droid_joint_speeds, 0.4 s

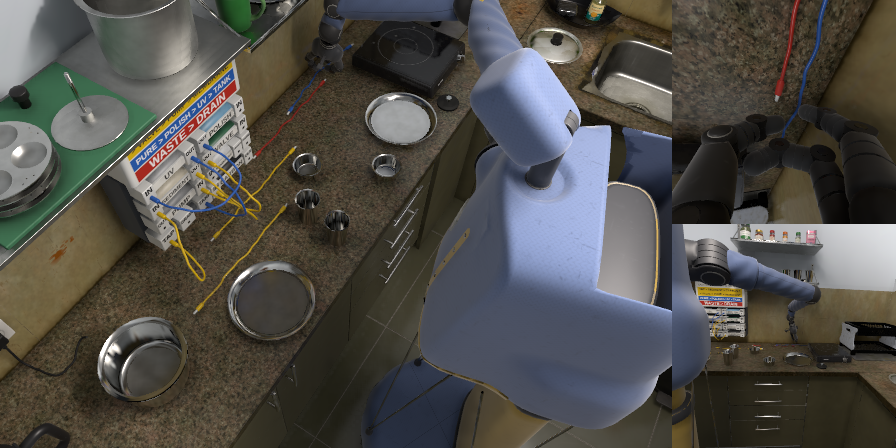R joints 60 73 -75 73 -61 -24 90, 732 -893 76, 20 -34 -92, 97 -4 23, 0, tips 0 -10 169, 15 28 178, -15 -25 119. Torso joints 858. Base. Camera 190 647 1502, 17 -53 -83, -95 -31 0

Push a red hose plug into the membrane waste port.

[-0.11, -0.04, 0.08, 0.13, -0.07, -0.25, 1.09, 1.00, 0.000, 0.000, 0.000, 0.000, 0.000, 0.000, 0.000, 0.000, 0.000, 0.000, 0.000, 0.000, 0.000]
